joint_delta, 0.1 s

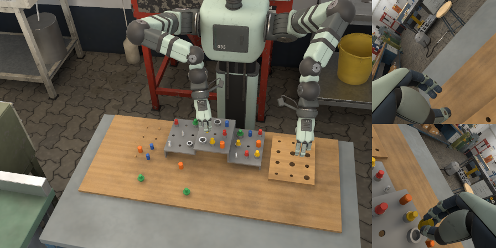R joints 114 23 73 114 63 19 -18, 488 -32 1016, 0 0 -100, 95 32 0, 6, tips 13 30 105, 20 49 106, 5 47 105, -8 35 49. L joints 142 37 24 101 34 -1 -28, 572 302 1053, 0 -1 -100, -100 -9 0, 26, tips 12 -19 104, 20 -58 105, 5 -59 105, -8 -34 55. Torso joints 772. Base. Camera 1514 213 2103, -67 -21 -71, -23 97 -7

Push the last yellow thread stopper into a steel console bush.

R485557461521489538506494t500507498i499496499m500497499r500499500 L500500500500500500500501t500500500i500499500m500501500r500500500 B500500500
